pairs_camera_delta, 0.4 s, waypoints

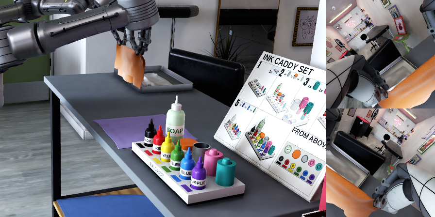R -84 -214 1758, 9 92 37, 88 -25 40, 0, tips 17 40 135, 27 52 135, 9 53 136, -11 47 60. L -162 -269 1920, 10 93 36, -93 22 -31, 0, tips 17 -40 135, 26 -53 135, 6 -51 135, -11 -47 60. Base. Camera 525, 6 -95 -31

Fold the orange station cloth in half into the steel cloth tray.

R: position x=+16 y=-15 z=+44 rotation rx=+1.2 ry=+0.8 rz=-1.7 thumb thumb_x=+3 thumb_y=+25 thumb_z=-9 index index_x=-4 index_y=-10 index_z=-5 middle middle_x=-4 middle_y=-12 middle_z=-7 ring ring_x=+0 ring_y=+0 ring_z=+0 | L: position x=+15 y=-16 z=+45 rotation rx=+1.0 ry=+0.8 rz=-2.2 thumb thumb_x=+3 thumb_y=-23 thumb_z=-8 index index_x=-4 index_y=+11 index_z=-5 middle middle_x=-1 middle_y=+10 middle_z=-6 ring ring_x=+0 ring_y=+0 ring_z=+0 | base forward=+0 left=+0 turn_left=+0.0
